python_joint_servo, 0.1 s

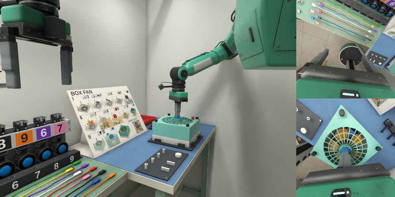R joints 14 81 -48 126 61 -69 8, 353 -408 133, 1 0 -100, 61 -79 0, 0. L joints 67 48 -65 113 79 -103 61, 527 230 322, 0 0 -100, 0 -100 0, 110. Torso joints 793. Base. Camera 228 511 336, 29 -95 -13, -96 -30 1
right.servo_j([0.250, 1.417, -0.845, 2.197, 1.070, -1.197, 0.145])
right.gripper.move(0.000)
left.servo_j([1.168, 0.834, -1.126, 1.975, 1.375, -1.799, 1.058])
left.gripper.move(0.110)
torso.move(0.793)
base.move(0.000, 0.000, 0.000)

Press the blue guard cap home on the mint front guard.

right.servo_j([0.243, 1.402, -0.855, 2.178, 1.065, -1.185, 0.137])
left.servo_j([1.173, 0.829, -1.126, 1.969, 1.378, -1.804, 1.058])
torso.move(0.791)
base.move(0.000, 0.000, 0.001)
